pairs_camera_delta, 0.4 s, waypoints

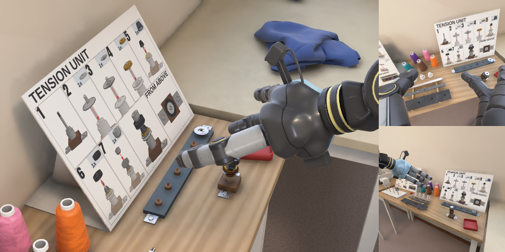R 44 20 809, -73 21 65, 57 -32 76, 103, tips 0 -68 176, 30 125 157, 0 58 178, -30 125 157. Camera 778, 2 -82 -58

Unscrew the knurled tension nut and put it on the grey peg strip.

position x=+11 y=-1 z=+77 rotation rx=-10.4 ry=+15.4 rz=+0.9 grip=-30 thumb thumb_x=+0 thumb_y=+14 thumb_z=+0 index index_x=+0 index_y=+0 index_z=+0 middle middle_x=+0 middle_y=-18 middle_z=+0 ring ring_x=+0 ring_y=+0 ring_z=+0
